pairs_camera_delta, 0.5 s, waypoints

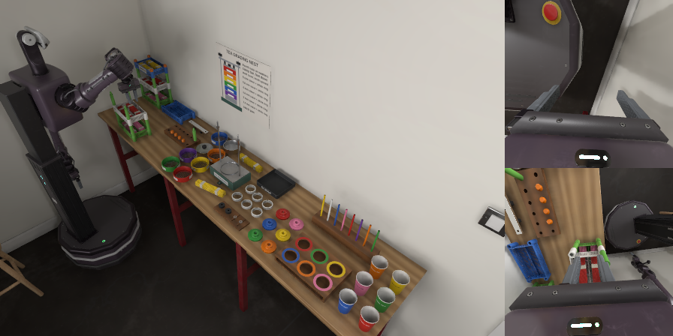R -693 -393 2006, 1 74 67, -77 43 -47, 31. L -1260 110 2471, 0 75 66, -80 -39 45, 110. Base. Camera 2101, 0 -75 -66

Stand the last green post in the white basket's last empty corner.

R: position x=+188 y=+58 z=+29 rotation rx=-0.3 ry=-1.0 rz=-0.9 grip=+3 | L: position x=+1 y=+0 z=+0 rotation rx=+0.0 ry=-0.1 rz=+0.1 | base forward=+0 left=+0 turn_left=+0.0
